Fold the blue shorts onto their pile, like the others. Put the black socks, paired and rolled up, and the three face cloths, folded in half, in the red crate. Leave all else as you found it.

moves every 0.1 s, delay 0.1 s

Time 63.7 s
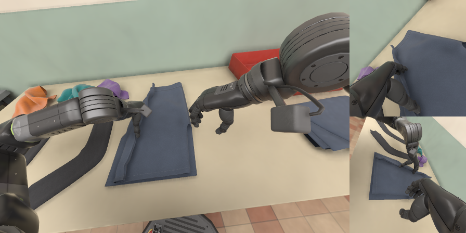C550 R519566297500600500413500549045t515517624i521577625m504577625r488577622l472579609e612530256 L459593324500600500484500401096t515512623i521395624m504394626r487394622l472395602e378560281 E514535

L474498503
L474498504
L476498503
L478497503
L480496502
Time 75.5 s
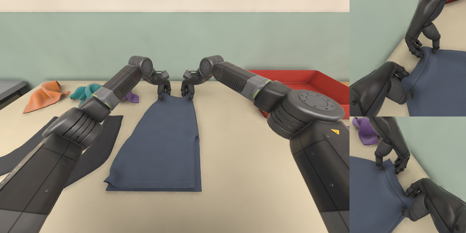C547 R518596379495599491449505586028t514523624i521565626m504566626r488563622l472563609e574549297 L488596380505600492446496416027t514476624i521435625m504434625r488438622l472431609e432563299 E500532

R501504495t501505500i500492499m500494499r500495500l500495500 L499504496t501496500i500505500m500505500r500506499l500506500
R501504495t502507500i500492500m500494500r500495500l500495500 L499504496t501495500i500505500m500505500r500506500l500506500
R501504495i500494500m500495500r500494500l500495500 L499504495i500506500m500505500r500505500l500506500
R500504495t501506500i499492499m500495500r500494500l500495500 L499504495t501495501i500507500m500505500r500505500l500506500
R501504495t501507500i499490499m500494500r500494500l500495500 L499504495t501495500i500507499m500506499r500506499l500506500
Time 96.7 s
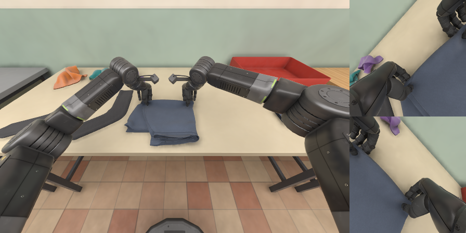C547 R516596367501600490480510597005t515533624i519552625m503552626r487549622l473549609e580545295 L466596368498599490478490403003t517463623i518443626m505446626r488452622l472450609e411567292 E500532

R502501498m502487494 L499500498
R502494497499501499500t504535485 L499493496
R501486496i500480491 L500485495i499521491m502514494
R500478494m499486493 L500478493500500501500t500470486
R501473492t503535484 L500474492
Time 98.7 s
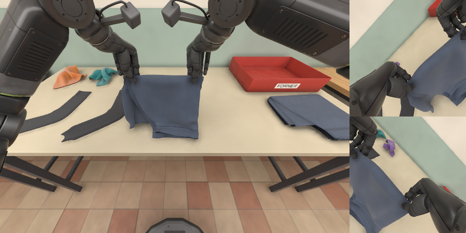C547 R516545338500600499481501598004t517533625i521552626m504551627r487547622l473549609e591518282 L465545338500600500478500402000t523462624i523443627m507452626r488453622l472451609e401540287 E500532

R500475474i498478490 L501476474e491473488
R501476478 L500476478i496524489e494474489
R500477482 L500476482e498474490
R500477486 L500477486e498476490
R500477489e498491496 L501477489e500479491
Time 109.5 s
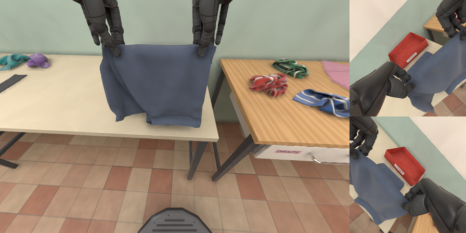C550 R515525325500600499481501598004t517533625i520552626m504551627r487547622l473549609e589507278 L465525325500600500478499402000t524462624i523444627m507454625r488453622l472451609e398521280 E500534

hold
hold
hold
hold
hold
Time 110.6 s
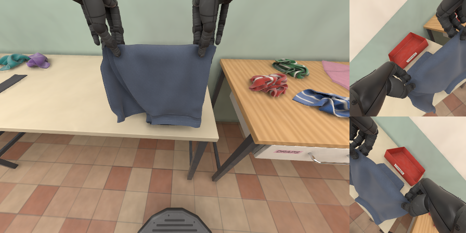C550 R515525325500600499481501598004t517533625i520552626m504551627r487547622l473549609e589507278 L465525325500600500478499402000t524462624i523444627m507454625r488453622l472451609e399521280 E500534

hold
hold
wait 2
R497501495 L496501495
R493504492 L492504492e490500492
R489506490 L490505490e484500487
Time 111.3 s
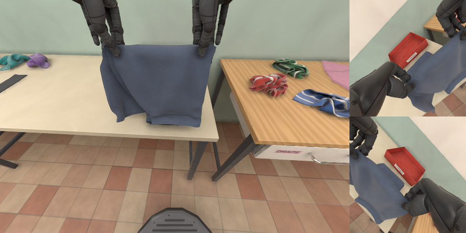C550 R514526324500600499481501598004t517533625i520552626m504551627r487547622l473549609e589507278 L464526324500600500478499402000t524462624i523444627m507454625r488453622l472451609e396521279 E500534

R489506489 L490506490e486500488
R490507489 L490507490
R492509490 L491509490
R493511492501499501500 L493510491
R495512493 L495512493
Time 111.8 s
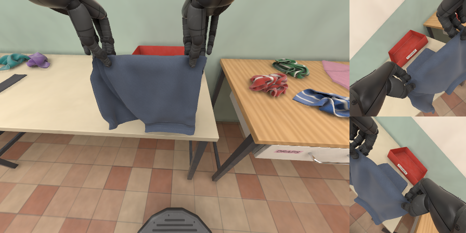C550 R509530319500600500480500598004t517533625i520552626m504551627r487547622l473549609e588508279 L459530319500600500478500402000t524462624i523444627m507454625r488453622l472451609e390523274 E500534

R498514494 L497514495
R499515496 L499515496
R500519497 L500519497
R501521497 L501521497
R501521498e505507502 L500521498
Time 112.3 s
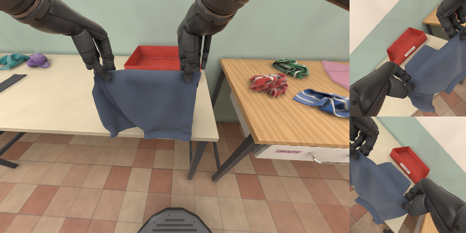C550 R508540317500600500480500598004t517533625i520552626m504551627r487547622l473549609e589512281 L458540318500600500478500402000t524462624i523444627m507454625r488453622l472451609e386528272 E500534

R501519500 L501519500
R501516505 L501516505
R501514512 L500514511
R501513519 L500512519
R501512524 L501512524
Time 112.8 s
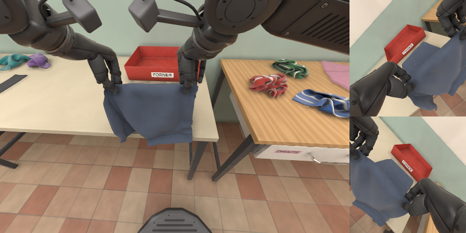C549 R508550322500600500480500598004t517533625i520552626m504551627r487547622l473549609e590516283 L458550322500600499478499402000t524462624i523444627m507454625r488453622l472451609e385534273 E500534

R500512525 L501512526
R501512524500500500500 L500512524
R501513523499500500500 L500513522500499500500
R501513522499500500500 L500513522499499500500
R500514521498500500500e494508506 L501514522499500500500
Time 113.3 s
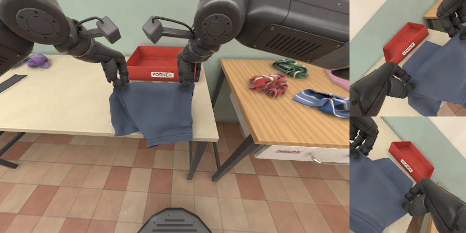C549 R508556334500600499480501598004t517533625i520552626m504551627r487547622l473549609e588522287 L458556334500600499479498402000t524462624i523444627m507454625r488453622l472451609e388538277 E500534

R500513522 L501514522498500501500
R501513522498501499500 L501514521
R501513521 L501512521499500501500
R501513521499500500500 L500513521499500500500
R501513521499500500500 L500512521498500500500
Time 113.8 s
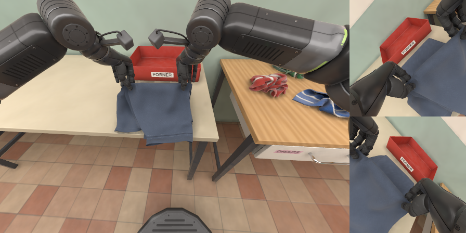C550 R508565347501600495480505598004t517533625i520552626m504551627r487547622l473549609e584526290 L458565347499600495479495402000t524462624i523444627m507454625r488453622l472451609e393541282 E500534

R500512521498500500500 L500512521
R500512521498500500500i498478490 L501512521499500501500
R500511521 L501512521499500501500
R501511520499500500500 L501511520499500500500
R501511520499500500500e487505505 L500510520499500500500
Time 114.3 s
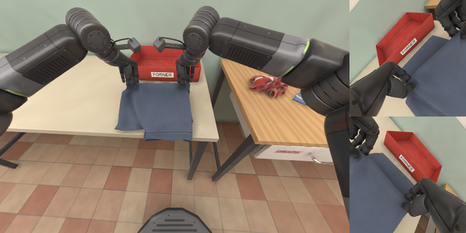C550 R508571357501600492480508598004t517532625i522551626m504551627r487547622l473549609e578531294 L458571357498600492478491403000t524462624i523444627m507454625r488453622l472451609e398544286 E500534

R500511519499500500500e486506505 L500510519499499500500
R500509519 L501510518
R501508518500500500500i497479490 L501509518
R501508517t502538482 L500508518
R501508517 L500507517
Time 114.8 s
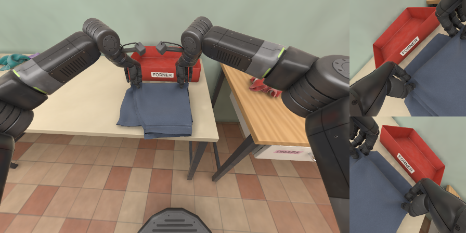C550 R508577368502599490480511597004t517532625i521551626m504551627r487547622l473549609e571535296 L458577368498599490479490403000t524462624i523444627m507454625r488453622l472451609e405546290 E500534

R500508516 L501507515
R501507515 L500507515
R501507514 L501507514
R501506513 L500507513
R500506512 L501506512
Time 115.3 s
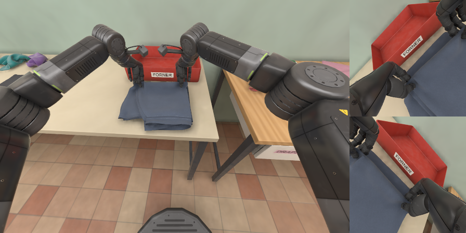C550 R508581376502599490480510597004t517532625i521551626m504551627r487547622l473549609e565539298 L458581376498599490479490403000t524462624i523444627m507454625r488453622l472451609e411548293 E500534

R501505511 L500505511
R500505510 L501505510
R501505508 L500504508
R500503504 L501502505500500501500
hold
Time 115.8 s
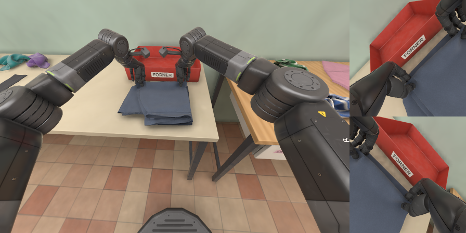C550 R508585382502599490480510597004t517532625i521551626m504551627r487547622l473549609e559541299 L458585382498599490479490403000t524462624i523444627m507454625r488453622l472451609e416549295 E500534

R501499499 L501499499
hold
hold
hold
R501499500 L500500501
R501500502 L500500502
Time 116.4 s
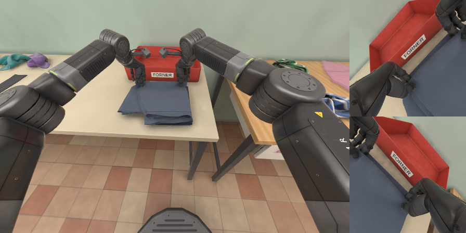C550 R508585382502599490480510597004t517532625i521551626m504551627r487547622l473549609e559541299 L458585382497599490479489403000t524462624i523444627m507454625r488453622l472451609e416549296 E500534

R500501503 L501501503
R500501502 L501501503
R501500501
L500499500501500499500
hold
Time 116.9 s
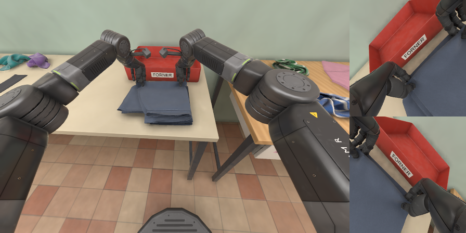C549 R508585383502599490480510597004t517532625i521551626m504551627r487547622l473549609e557542299 L458585383498599490479489403000t524462624i523444627m507454625r488453622l472451609e417549296 E500534

hold
hold
R501499500500500499500t502534485i498482492m501489494r500502501l499502500 L501500500500500501500t495472487i497519492m498507496r499497500l500498500
Rt500516494i500501499m500503497r500508500l498511501 L501499501t493490496i498503498m497494499r499489501l498490501
R500499501t498494499i500517500m500519498r498527502l498524501 Lt491512500i498488499m497477501r499478502l499479501
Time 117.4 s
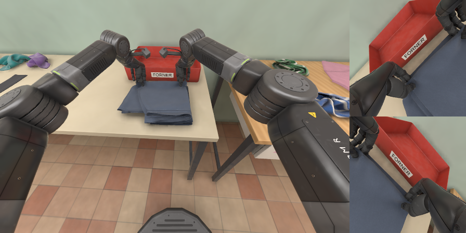C549 R508585384503599490480511597005t517534624i521554626m503554627r487551622l471555610e556542299 L458585384498599490479489403000t524461624i524442627m506450625r487447622l471445610e418549296 E500534

R501498501t498485500i500521500m501519499r499529501l500525500 L500498501500500500500t490520500i498486498m499475501r500479500l500477500
Rt498481500i499520499m501516499r501519500 L500498501t491523501i497483499m498480500r501486499
R501497499t499483500i500513499m501511500r501507498 L501497500t495519500i498485498m499487499r501492498l501492499
R501497499t500495499i500505499m500506499l501503499 L502497500t498508500i499493499m499495499r501493499l501495499
R501497500t500501500m500503500r500501499 Lt501500500i500499500r500495500
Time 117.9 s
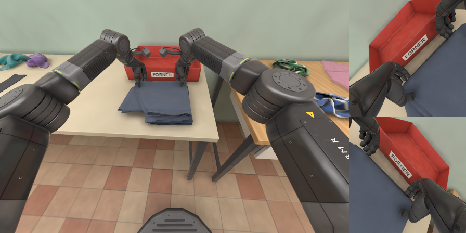C550 R508585384503599490480511597045t515516624i521576625m504575625r487576622l472577609e554541299 L458585385498599490479489403048t513486624i521422625m504424625r488426621l472424609e419548296 E500534

L501498500t502496500
R500499500 L500498500
R500499500 L501497501i500501500
R500497500 L501497501
R501492502 L501492503
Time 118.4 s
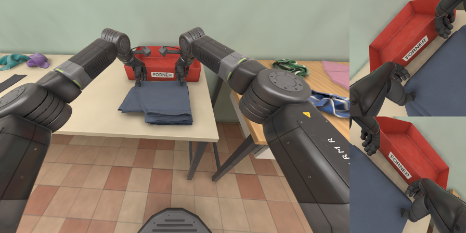C550 R508584385503599490480511597043t515518624i521576625m504576625r487576621l472578609e552541299 L458585386498599489479489403043t515482624i521424625m504424625r487424622l472422609e420548297 E500534

R501486504 L500486505
R501481503501500500500 L501480503501500500500
R501478499503500500500 L500478500502500500500e504487500
R501476495504500501500 L501475496504500500500
R502475493504500501500e515487499 L501474493504500500500
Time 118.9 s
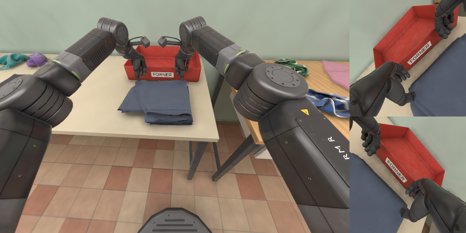C550 R508575386502600493480508598043t515518624i521576625m504576625r487576621l472578609e550537298 L458575387498600492479492403043t515482624i521424625m504424625r487424622l472422609e422542297 E500534

R501478488503500501500 L501478488503500499500
R501482482503500501500 L500483482503500499500
R501487473502500501500 L500487474
R501489466502500501500 L501488467502500500500
R501490460502500500500 L501490461502500500500
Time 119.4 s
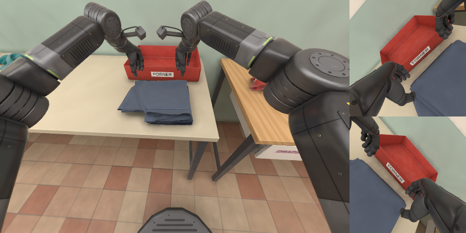C550 R508567376501600498480502598043t515518624i521576625m504576625r487576621l472578609e566531296 L458567377499600498479497402043t515482624i521424625m504424625r487424622l472422609e410540292 E500534

R501492458502500500500 L500492458502500499500
R501496460e526494492 L500496460
R501498464500500501500e521492492 L500498464
R501499467e516495494 L501499467
R501500468e514498495 L501500468
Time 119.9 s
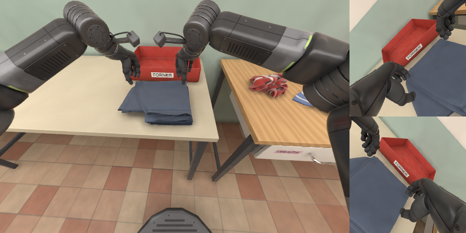C550 R508565356500600501480499598043t515518624i521576625m504576625r487576621l472578609e580527292 L458565356500600500479500402043t515482624i521424625m504424625r487424622l472422609e396542285 E500534

R501500471e511499496 L501500470
R500500472e511498495 L501500472
R500500474e507496496 L501500474
R500500476 L501501476500501500500
R501501480 L500501480e491500492
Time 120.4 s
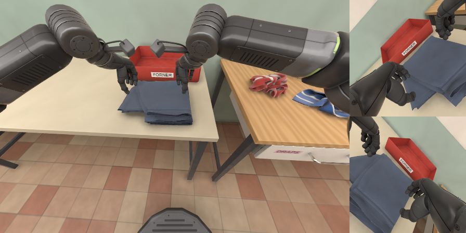C550 R508566343500600501480500598043t515518624i521576625m504576625r487576621l472578609e586525289 L458566343500600500478500402043t515482624i521424625m504424625r487424622l472422609e389543279 E500534

R501501483 L500500483e493498493
R501501489 L501500489
R501500495 L501500495
hold
hold
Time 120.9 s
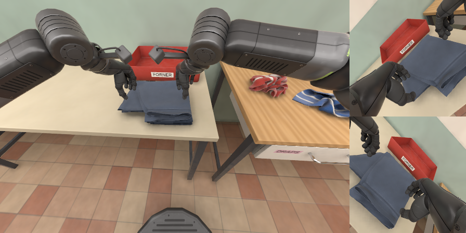C550 R508567339500600500480500598043t515518624i521576625m504576625r487576621l472578609e588525288 L458567340500600500478500402043t515482624i521424625m504424625r487424622l472422609e387542277 E500534

hold
hold
L501498499
R501498499 L502498499
hold
L501498499
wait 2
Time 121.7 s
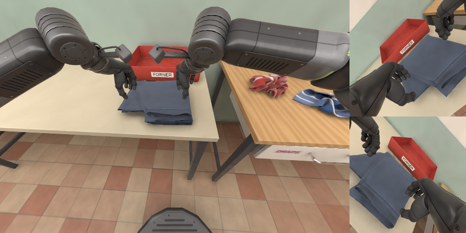C550 R508566339500600500480500598043t515518624i521576625m504576625r487576621l472578609e588525288 L458566340500600500478500402043t515482624i521424625m504424625r487424622l472422609e387542278 E500534

hold
B500501500
B501503500
B502507500
R499499499 B502512501
B503516501
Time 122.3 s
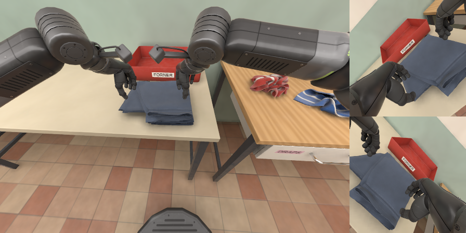C550 R508566339500600500480500598043t515518624i521576625m504576625r487576621l472578609e587525288 L458566340500600500478500402043t515482624i521424625m504424625r487424622l472422609e387542278 E500534

B504519501
B505523501
B506527501
B507531501
B507534501
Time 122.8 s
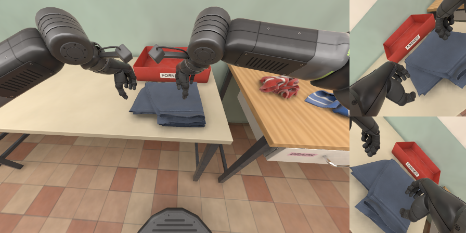C550 R508566339500600500480500598043t515518624i521576625m504576625r487576621l472578609e589525288 L458566340500600500478500402043t515482624i521424625m504424625r487424622l472422609e389542277 E500534

B508537502
B509541502
B509543502
B510546502
B511550502
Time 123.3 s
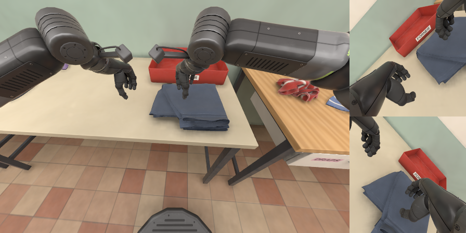C550 R508566339500600500480500598043t515518624i521576625m504576625r487576621l472578609e587525288 L458566340500600500478500402043t515482624i521424625m504424625r487424622l472422609e387542278 E500534

B511552502
B512556502
B512558502
B513560503
B513562503
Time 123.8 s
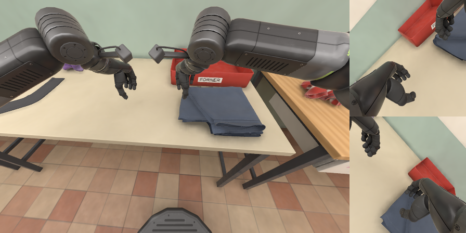C550 R508566339500600500480500598043t515518624i521576625m504576625r487576621l472578609e591525287 L458566340500600500478500402043t515482624i521424625m504424625r487424622l472422609e391542277 E500534

B514564503
B514565503
B514567503
B514569503
B515570503
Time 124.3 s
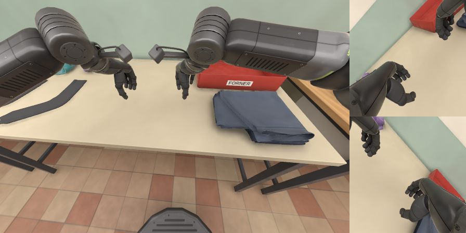C550 R508566339500600500480500598043t515518624i521576625m504576625r487576621l472578609e588525288 L458566340500600500478500402043t515482624i521424625m504424625r487424622l472422609e387542278 E500534

B515571503
B515571503
B516572503
B516572503
B516573503
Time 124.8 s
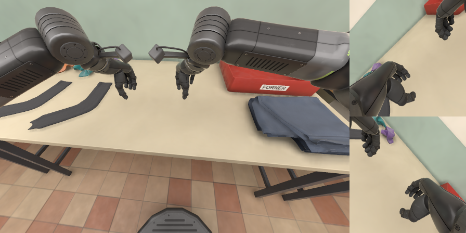C550 R508566339500600500480500598043t515518624i521576625m504576625r487576621l472578609e587525288 L458566340500600500478500402043t515482624i521424625m504424625r487424622l472422609e387542278 E500534

B515573503
B515571503
B515570503
B515570503
B515569503
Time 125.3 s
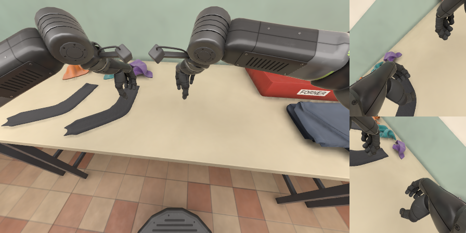C550 R508566339500600500480500598043t515518624i521576625m504576625r487576621l472578609e592525287 L458566340500600500478500402043t515482624i521424625m504424625r487424622l472422609e391542277 E500534

B515569503
B514566503
B514566503
B513563502
B513560502
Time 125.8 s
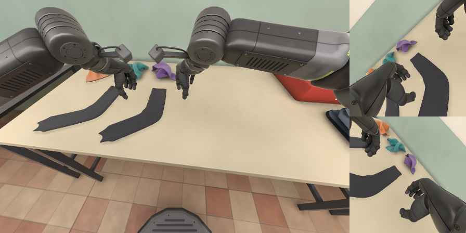C550 R508566339501600500480500598043t515518624i521576625m504576625r487576621l472578609e588525288 L458566339500600500478500402043t515482624i521424625m504424625r487424622l472422609e388542277 E500534

B512559502
B512558503
B512554503
B511552502
B510548502
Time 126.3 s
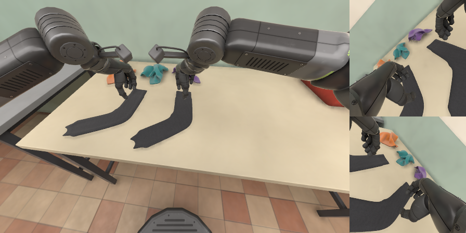C550 R508566339501600500480500598043t515518624i521576625m504576625r487576621l472578609e588525288 L458566339500600500478500402043t515482624i521424625m504424625r487424622l472422609e388542277 E500534

B510546502
B509542502
B508539501
B508536501
B507532501
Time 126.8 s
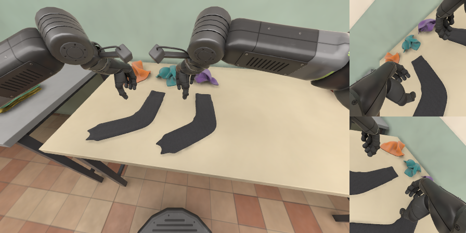C550 R508566339501600500480500598043t515518624i521576625m504576625r487576621l472578609e590525288 L458566339500600500478500402043t515482624i521424625m504424625r487424622l472422609e390542277 E500534

B506529501
B505525501
B505521501
B504517501
B503513501
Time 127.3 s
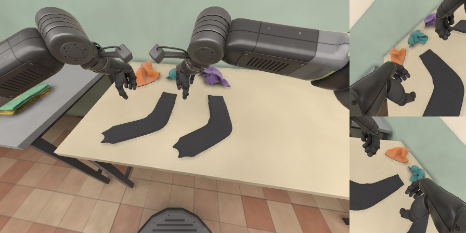C550 R508566339501600500480500598043t515518624i521576625m504576625r487576621l472578609e588525288 L458566339500600500478500402043t515482624i521424625m504424625r487424622l472422609e388542278 E500534

B502510501
B501506500
hold
hold
R501499500m500499500l500499500 L501499498r500501500l500502500
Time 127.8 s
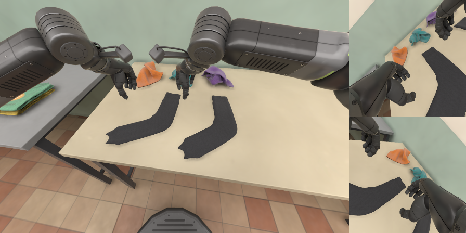C550 R508566339500600500480500598043t515518624i521576625m504576625r487576621l472578609e588525288 L458566339500600500478500402043t515482624i521424625m504424625r487424622l472422609e388542278 E500534

R498499505500502500500t500504500i500496500m500496500r500496500l500496500 L498499495500504500500i500501500r500503500l500503500
R496500511500504500500 L495499492501507500500t500491499i500505499m500502499
R495501516500506500500t500501500i500501500m499500500 L493500489501510499500t500499500i500502500m500502500
R494501518500507500500t500508499i500497500m500498500 L492501486501512499500t500494500i500503500
R494502520500508500500t500501500i500499500m500499500 L491502484500513499500t501484497i500509499m500505500
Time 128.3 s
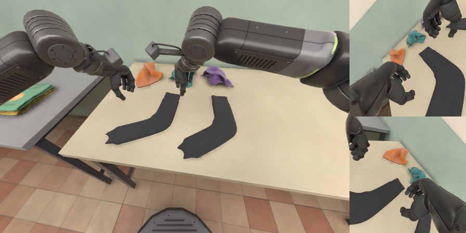C550 R506567346500600500487500599037t515522624i521574625m504573625r487572621l472574609e582525290 L455567335500600501465501406037t515478624i521427625m504426625r487427622l472425609e383544273 E500534

R493504521500509500500t500506499i500497500m500497499 L491503483500514500500t500500501i500501500m500500501
R493506522500510500500t500497500m500499500 L491505483501516500500t500504501m500501500
R493507522500510500500 L490507482501517499500
R494509522500510500500t500497501e476503506 L490508482501517499500
R494510521500510500500 L490509481501517499500
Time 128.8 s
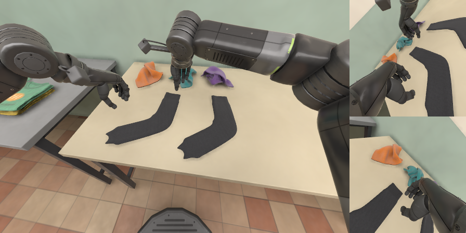C550 R502571359501600498507502600034t515522624i521571625m504571625r487572621l472574609e571527294 L449571326502600502438503422035t515478624i521428625m504428625r487427622l472425609e375549263 E500534

R495510520501511501500 L491511481501518499500
R495512518501511501500 L491512481501518499500
R495513516500510500500 L491513481501518499500
R496514515500508500500 L491513482500517499500
R497514513 L492514483500516499500
